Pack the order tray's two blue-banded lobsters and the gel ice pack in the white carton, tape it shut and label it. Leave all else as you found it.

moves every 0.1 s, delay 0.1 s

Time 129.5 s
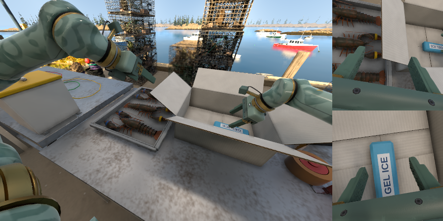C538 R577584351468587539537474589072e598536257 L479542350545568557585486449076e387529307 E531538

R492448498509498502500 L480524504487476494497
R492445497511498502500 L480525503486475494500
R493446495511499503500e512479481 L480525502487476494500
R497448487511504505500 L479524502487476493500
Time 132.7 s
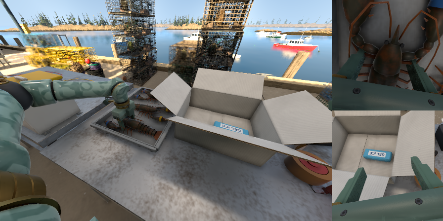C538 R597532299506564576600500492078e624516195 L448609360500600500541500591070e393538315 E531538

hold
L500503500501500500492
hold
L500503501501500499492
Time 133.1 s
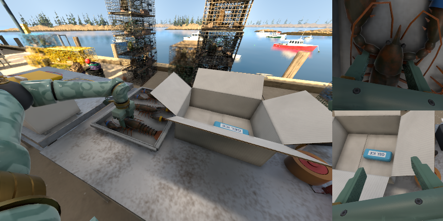C538 R597532299506564576600500492078e624516195 L448609359500600500541500591056e393538315 E531538

hold
L500503501501500499492
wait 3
L500490501
L500476502
L499465503502500499500
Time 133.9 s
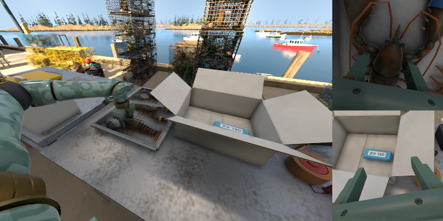C538 R597532299506564576600500492078e624516195 L448608359500600500541500591053e393538314 E531538

L497460505504500499500
L493460513507500497500
L489462521510499496500
L487464526512499495500
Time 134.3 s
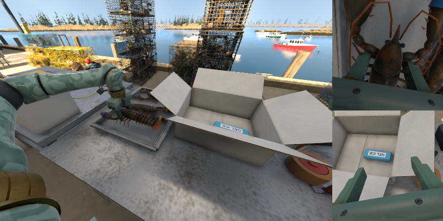C538 R597532299506564576600500492078e624516195 L446593362503600506541493591053e390536311 E531538

L486464527513499494500
L486464527514499494500
L486464527514499495500
L486464527513499495500
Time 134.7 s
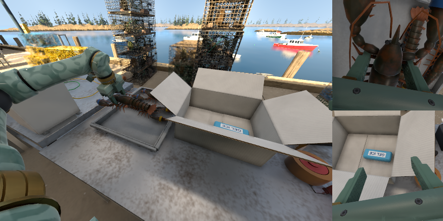C538 R597532299506564576600500492078e624516195 L440578374511596525538472588053e386537307 E531538

R500500499 L486466525512499494500
L491478515508500496500
L497491505504500499500
hold
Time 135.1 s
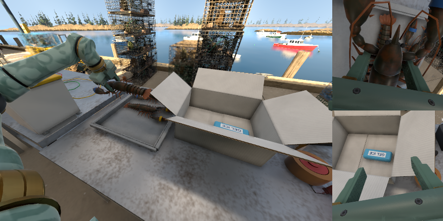C538 R597532299506564576600500492078e624516195 L435566384518590540535456583053e385536306 E531538

hold
hold
hold
L506480507504500499500
L512463515507500497500e510487508
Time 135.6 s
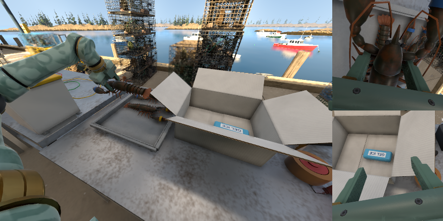C538 R597532299506564576600500492078e624516195 L435566385518589541535455582053e385537305 E531538

L516456518509500497500e513483510
L518457516509500497500e513483510
L526462510508500497500e513484509
L536467503507500497500e515483510
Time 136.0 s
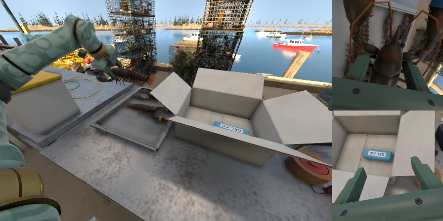C538 R597532299506564576600500492078e624516195 L441549392521583551532445577053e390530310 E531538

L544479492505500498500
L549490484
L550496480
L551498479
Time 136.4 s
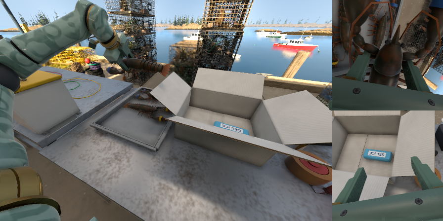C538 R597532299506564576600500492078e624516195 L460540391523579557530438573053e396524315 E531538

L551498478
L551498478e528484512
L550497479e529483510
L549497479e532484510
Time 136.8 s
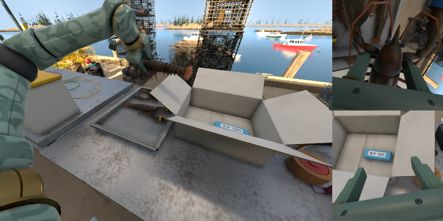C538 R597532299506564576600500492078e624516195 L482541382523579557530439573053e407518320 E531538

L549498479e535487510
L550497479e538486508
L550497479
L550497478
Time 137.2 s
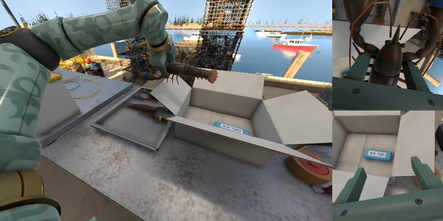C538 R597532299506564576600500491078e624516195 L505541374523579557530439573053e423512325 E531538

L550498478
L550498478
L549497479
L549498479500501500500
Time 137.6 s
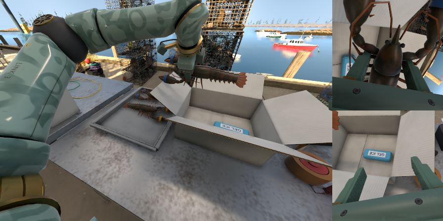C538 R597532299506564576600500491078e624516195 L527541365523579557530439573053e443507326 E531538

L548504479498501500500
L543512480496501502500
L532525482491500504500
L520535485487500505500
